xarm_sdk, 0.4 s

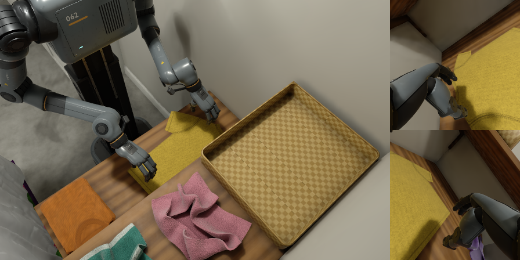R 431 -109 933, 29 -12 -95, 91 36 23, 69, tips 17 4 123, 28 90 124, 6 90 125, -16 90 121. L 383 219 925, -1 0 -100, -98 -21 1, 70, tips 17 -3 124, 27 -89 124, 6 -90 125, -16 -90 121. Base. Camera 875 -259 2010, -37 33 -87, 64 77 2
right.set_servo_cartesian([430.6, -108.8, 933.1, 166.2, 12.3, 108.4])
right.set_gripper_position(615)
right.move_thumb(17.1, 3.9, 123.2)
right.move_index(27.5, 89.9, 124.4)
right.move_middle(5.6, 89.8, 124.5)
right.move_ring(-16.4, 89.8, 121.1)
left.set_servo_cartesian([382.5, 218.9, 924.9, 179.5, 0.0, -78.0])
left.set_gripper_position(620)
left.move_thumb(16.8, -3.1, 123.7)
left.move_index(27.5, -89.5, 124.4)
left.move_middle(5.6, -89.9, 124.5)
left.move_ring(-16.5, -90.2, 121.0)
base.move(0.0, 0.0, 0.0)

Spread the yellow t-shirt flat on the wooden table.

right.set_servo_cartesian([365.6, -110.2, 876.8, 179.3, 0.3, 95.7])
right.move_thumb(17.1, 3.7, 123.2)
right.move_middle(5.6, 89.9, 124.5)
right.move_ring(-16.8, 89.6, 121.1)
left.set_servo_cartesian([382.7, 218.8, 925.0, 179.5, 0.0, -78.0])
left.set_gripper_position(617)
left.move_thumb(17.2, -3.5, 122.9)
left.move_index(27.5, -89.5, 124.3)
left.move_middle(5.6, -90.0, 124.5)
left.move_ring(-17.0, -90.8, 121.0)
